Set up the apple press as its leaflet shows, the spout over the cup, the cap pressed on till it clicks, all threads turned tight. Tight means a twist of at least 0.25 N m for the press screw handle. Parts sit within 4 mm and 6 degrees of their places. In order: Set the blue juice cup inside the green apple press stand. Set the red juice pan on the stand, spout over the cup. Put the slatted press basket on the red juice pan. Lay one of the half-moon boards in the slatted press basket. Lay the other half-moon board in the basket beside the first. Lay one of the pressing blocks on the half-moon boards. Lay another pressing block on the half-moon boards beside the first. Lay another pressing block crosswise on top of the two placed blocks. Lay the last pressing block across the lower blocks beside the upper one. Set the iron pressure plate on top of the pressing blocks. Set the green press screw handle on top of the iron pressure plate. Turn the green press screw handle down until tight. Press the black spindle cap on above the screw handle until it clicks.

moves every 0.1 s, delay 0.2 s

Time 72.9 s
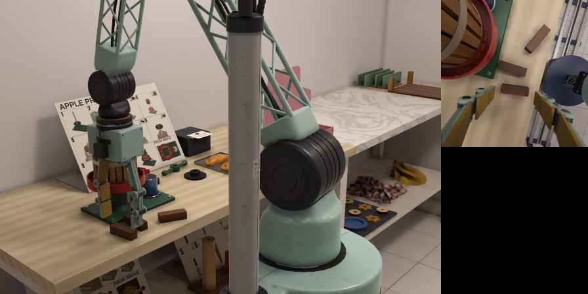C518 R431658585500600500581500441100e465462563

R500518500
R500515500
R500511500500500500460
R500504500500500500460
R500501500500500500460
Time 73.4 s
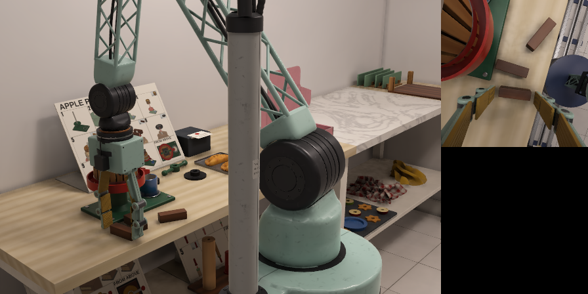C518 R431666585500600500581500441100e458468567

hold
R500500500501500501460
R500501500500500500460
R500500500500500500490
R499493500500500500490
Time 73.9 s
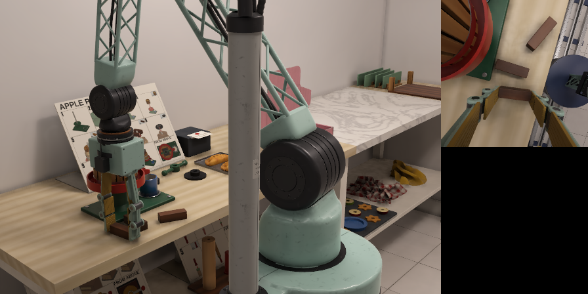C518 R431666585500600500581500441077e458468567

R500483500500500500490
R499468501
R498455503500501500500
R496444506500502500500
R493440510500503500500
